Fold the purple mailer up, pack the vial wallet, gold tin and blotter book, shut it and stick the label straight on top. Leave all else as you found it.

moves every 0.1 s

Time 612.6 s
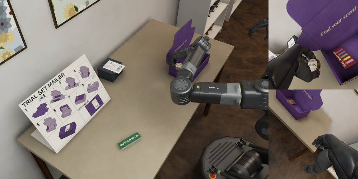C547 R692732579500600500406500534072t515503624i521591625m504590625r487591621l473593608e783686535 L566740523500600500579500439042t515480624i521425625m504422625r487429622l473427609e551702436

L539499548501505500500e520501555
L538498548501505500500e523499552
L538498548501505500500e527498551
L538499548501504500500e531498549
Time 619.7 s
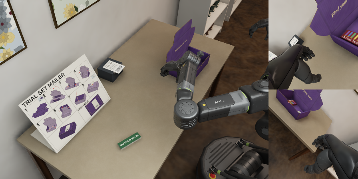C547 R692732579500600500406500534072t515503624i521591625m504590625r487591621l473593608e784686535 L549740493499600501564501424061t515491624i521416626m504416625r487415622l473413609e551699399

L464500449
L464500450500501499500
L463500450500501499500
L463499451500502500500
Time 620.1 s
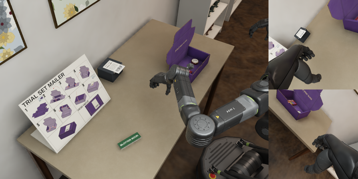C547 R692732579500600500406500534072t515503624i521591625m504590625r487591621l473593608e784686535 L533740471500600501563501422061t515491624i521416626m504416625r487415622l473413609e560693376

L464500451
L464500450499501500500
L464500450499501500500
L464500451500502500500e518493479
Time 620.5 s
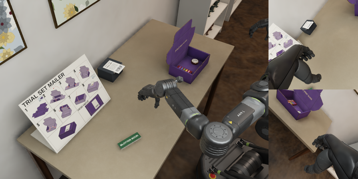C547 R692732579500600501406500534072t515503624i521591625m504590625r487591621l473593608e784686535 L520740451500600500561500421061t515491624i521416626m504416625r487415622l473413609e570686362

L464501451
L464500452500501500500
L464502450499501500500
L465506452499502500500
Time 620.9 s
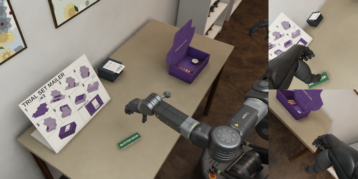C547 R692732579500600501406500534072t515503624i521591625m504590625r487591621l473593608e784686535 L503741427500600501560500420061t515491624i521416626m504416625r487415622l473413609e575685357

L469520458
L475533467500501501500
L486538482500501501500
L495535494
